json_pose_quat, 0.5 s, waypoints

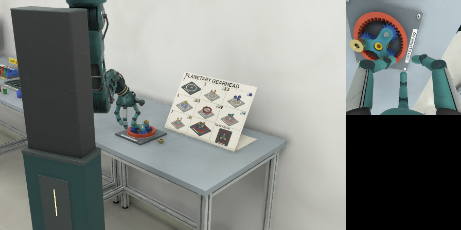R 470 76 71, 0 0 -100, -77 64 0, 43, tips 0 -28 152, 27 15 153, -26 15 153. Base. Camera -1075 -760 745, 88 34 -34, 37 -93 1
{"arm": {"position": [0.470, 0.076, 0.071], "rotation": [0.002, -0.426, 0.904, -0.001], "gripper": 0.043, "thumb": [0.000, -0.028, 0.152], "index": [0.027, 0.015, 0.153], "middle": [-0.026, 0.015, 0.153]}, "base": [0.000, 0.000, 0.000]}

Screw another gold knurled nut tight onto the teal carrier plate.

{"arm": {"position": [0.493, 0.093, 0.070], "rotation": [0.000, -0.427, 0.904, 0.000], "gripper": 0.046, "thumb": [0.000, -0.033, 0.153], "index": [0.027, 0.016, 0.153], "middle": [-0.027, 0.015, 0.153]}, "base": [0.000, 0.000, 0.001]}
